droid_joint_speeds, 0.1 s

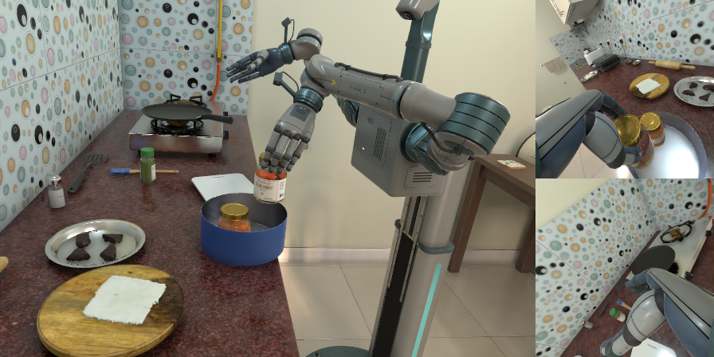R joints 158 78 64 138 38 101 -55, 484 -223 345, 82 44 -36, 38 -89 -24, 93, tips 15 -10 122, 21 103 119, 4 105 123, -13 105 119, -28 101 98. L joints 134 56 72 125 30 130 -100, 491 205 212, 30 -10 -95, -46 -88 -6, 51, tips 16 -11 123, 21 -78 123, 4 -77 123, -13 -70 120, -27 -72 108. Torso joints 780. Camera 727 994 501, -26 -89 -37, -97 25 7

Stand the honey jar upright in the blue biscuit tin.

[-0.01, -0.01, 0.00, -0.01, 0.00, -0.01, 0.01, 0.00, 0.000, 0.000, 0.000, 0.000, 0.000, 0.000, 0.000, 0.000, 0.000, 0.000, 0.000, 0.000, 0.000, 0.000, 0.000, -0.17, 0.02, -0.05, 0.09, -0.08, -0.13, 0.21, 0.61, 0.000, 0.000, 0.000, 0.000, 0.000, 0.000, 0.000, 0.000, 0.000, 0.000, 0.000, 0.000, 0.000, 0.000, 0.000, 0.000]
